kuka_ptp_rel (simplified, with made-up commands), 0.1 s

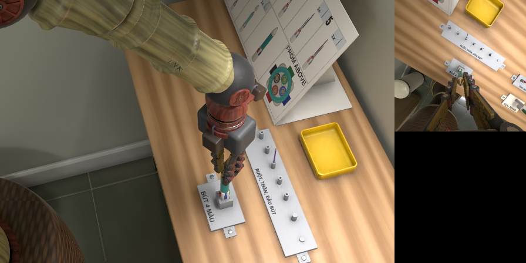R joints -27 6 42 98 0 34 155, 463 221 155, 0 0 -100, 78 -62 0, 16. Torso joints 261. Base. Camera 453 -320 1127, -4 54 -84, 100 2 -3

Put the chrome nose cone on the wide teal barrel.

PTP_REL {A1 -0.03, A2 0.05, A3 -0.02, A4 -0.05, A5 0.02, A6 0.07, A7 0.61}
GRIP(31.0)
